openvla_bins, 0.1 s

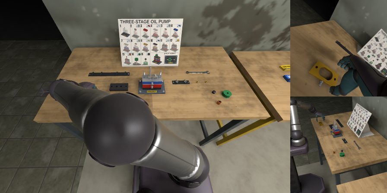R -310 5 641, 0 57 82, -8 -82 57, 70, tips 15 4 125, 21 89 125, 4 89 125, -12 90 121, -27 88 109. Camera 594, 0 -58 -82

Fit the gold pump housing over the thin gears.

126 131 133 128 129 129 186 128 128 128 128 128 128 128 128 128 128 128 128 128 128 128
